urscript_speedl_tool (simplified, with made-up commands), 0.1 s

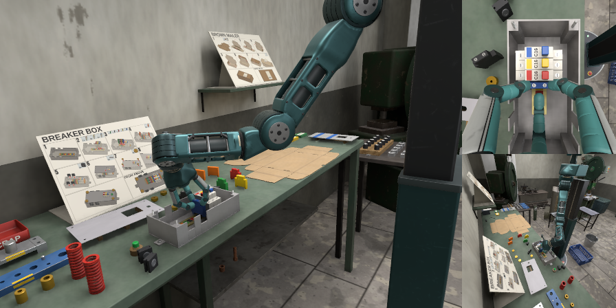R -130 372 830, 25 92 31, 37 21 -90, 23, tips 0 -24 152, 22 13 152, -9 5 147. Base. Camera 433, -1 27 96, 100 6 0

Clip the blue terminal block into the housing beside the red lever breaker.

speedl(in_tool([-0.013, 0.013, 0.024, 0.00, 0.00, 0.00]), a=5)
rq_move(240)
set_thumb([0.000, 0.000, 0.000])
set_index([0.000, 0.000, 0.000])
set_middle([0.000, 0.000, 0.000])
set_base([0.000, 0.000, 0.00])
